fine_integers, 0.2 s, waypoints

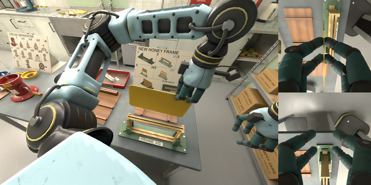R 467 -104 202, 0 0 -100, -86 -50 0, 30, tips 19 -23 131, 19 23 131, -19 23 131, -19 -23 131. L 379 113 306, -2 5 -100, -87 -50 -1, 0, tips 19 5 131, 19 -8 131, -19 -8 131, -19 5 131. Base. Head 45 47. Camera 111 55 577, 48 48 -73, 71 -71 0
46739,-10369,20170,27227,-15619,15,2968,1854,-2300,13106,1857,2287,13134,-1857,2281,13099,-1857,-2291,13089,37880,11336,30565,-26901,15509,752,0,1855,507,13077,1857,-802,13057,-1857,-783,13084,-1857,537,13086,0,0,0,7837,8192

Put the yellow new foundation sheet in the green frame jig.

46724,-10326,20168,27221,-15613,28,3029,1854,-2348,13113,1857,2359,13126,-1857,2314,13097,-1857,-2354,13097,37989,10301,29723,-27077,15459,674,13,1855,-329,12694,1857,449,12482,-1857,464,12491,-1857,-712,12417,-4,-1,-2,7832,8194
